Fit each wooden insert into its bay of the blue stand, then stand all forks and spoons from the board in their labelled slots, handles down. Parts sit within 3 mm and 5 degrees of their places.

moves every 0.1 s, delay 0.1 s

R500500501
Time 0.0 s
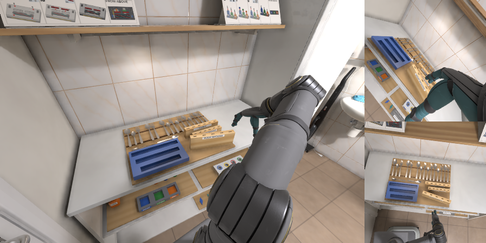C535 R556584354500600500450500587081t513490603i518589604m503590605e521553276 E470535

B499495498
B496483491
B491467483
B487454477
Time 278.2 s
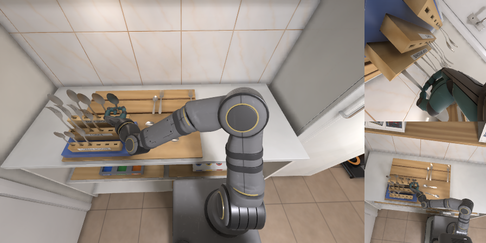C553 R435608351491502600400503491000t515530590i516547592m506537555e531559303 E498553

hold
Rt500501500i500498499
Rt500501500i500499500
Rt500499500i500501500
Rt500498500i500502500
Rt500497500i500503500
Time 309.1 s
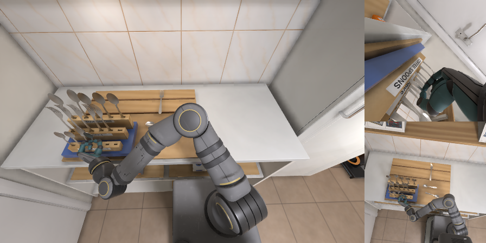C553 R416617319487504599401494487000t515531590i516545592m505537555e508575310 E498553

hold
hold
R501499501
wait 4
Rt501502500i500498499
Rt500501500i500499500
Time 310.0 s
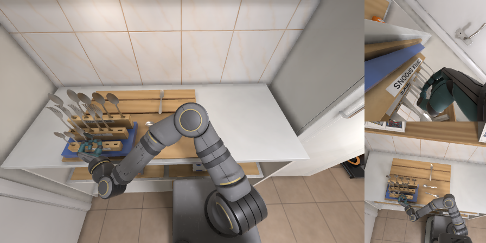C553 R416617319486505599401494487000t515531590i516545592m505537555e509575310 E498553

Rt500499500i500501500
Rt500498500i500502500
Rt500497500i500503500
Rt500496500i500503500
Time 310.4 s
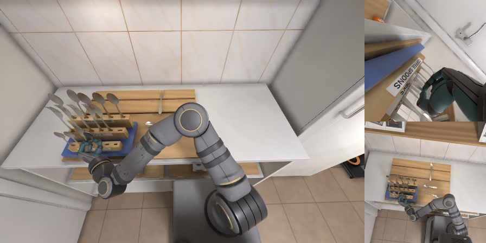C553 R416617319486505599401494487000t515530591i516546592m505537555e509574310 E498553

Ri499505500m500499502
Rt500499500m500499504
Ri499503499m500500505
Rm500500505
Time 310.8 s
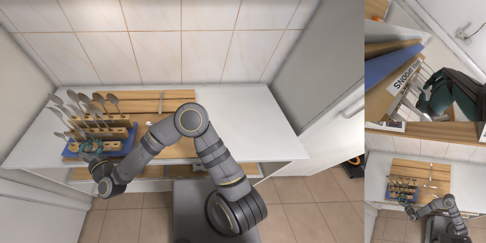C553 R416617319486505599401494487004t515527591i515551592m505537557e509574310 E498553

Rm500500502
Rm500500502
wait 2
R500500500m500500501
R499501500
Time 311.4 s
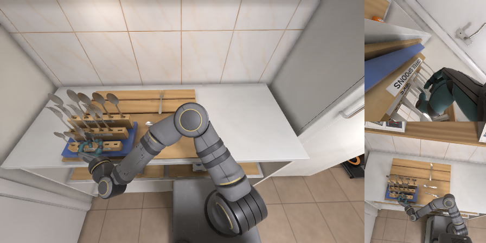C553 R416617319486505599401494487005t515527591i515552591m505537562e509574310 E498553

hold
hold
R500500500
R500499500
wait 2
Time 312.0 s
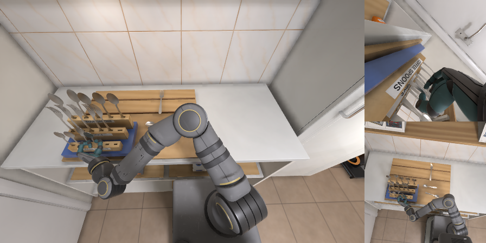C553 R416617319487505599401494487005t515527591i515552591m505536562e508575310 E498553

hold
R501499498t500498500i500501500
R502500494
R502500486
R505499481499499500500
R517498486496496499500e513492503
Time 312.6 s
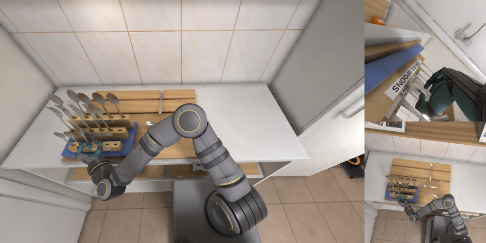C553 R416617317486505599401494487007t515526591i515553591m505536562e507575309 E498553

R531497496492492499500e537483510
R545497510487488500500e563477516
R553497521483485501500e584477516
R555499530480485502500e596484513
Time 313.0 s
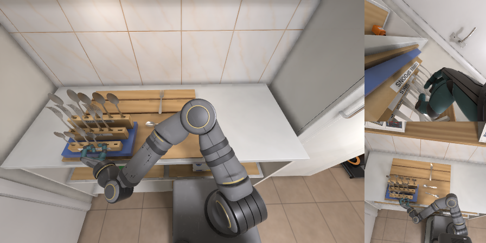C553 R421623319480511597402494480007t514525591i515553591m505536562e514577315 E498553

R555501537479486503500e602495508
R552503543478488503500e601507503
R550504548477490504500e597518497
R548504554476493504500e587524491
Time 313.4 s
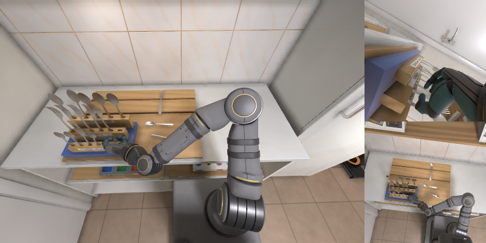C553 R438618324465531588406486468007t514525591i515553591m505536562e545568315 E498553

R546505558475495503500e573525487
R542507563475497502500e554519486
R539509566474498500500
R535511568474500498500
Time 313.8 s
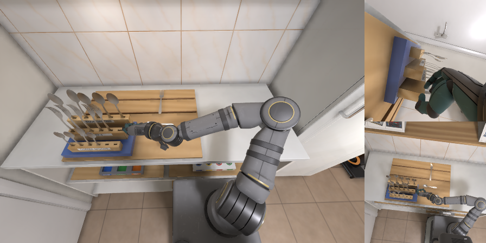C553 R449627345458551575409475467007t514525591i515553591m505536562e567581316 E498553

R532512569474502496500
R529512568475503494500
R525512566476505491500
R521512562478505489500
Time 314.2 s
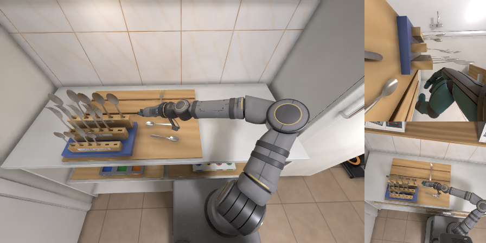C553 R461625361461571559408470475007t515525591i515553591m505536562e570572310 E498553

R517511558479506486500
R514509552481506485500
R512508547482506483500
R509508541482505482500
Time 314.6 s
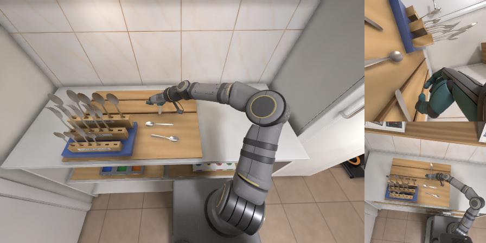C553 R468630379474587542404477487007t515525591i515553591m505536562e555566312 E498553

R507508536482505482500
R505509529481504483500
R504509523481503484500
R503510516481502487500
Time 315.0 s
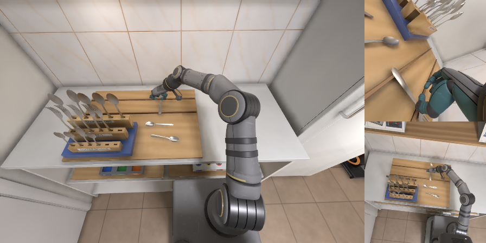C553 R470633390492597524400493494007t515525591i515553591m505536562e539571318 E498553

R502511510483502490500
R502514505488501494500
R502516502
R502513501
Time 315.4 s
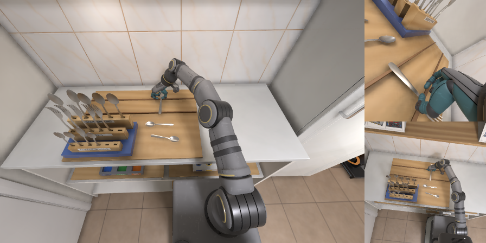C553 R471637394504600505400504496007t515525591i515553591m505536562e527586323 E498553

hold
hold
hold
hold
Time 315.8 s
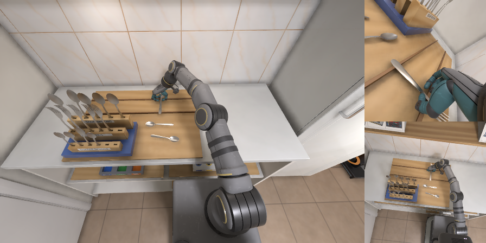C553 R472641394505600503400505496007t515525591i515553591m505536562e526590324 E498553

R501503500t500503500i500497500
R500505500500501500500t500506500i500495500
R500505500t500505500
Ri501495500
Rt500497500i501495500
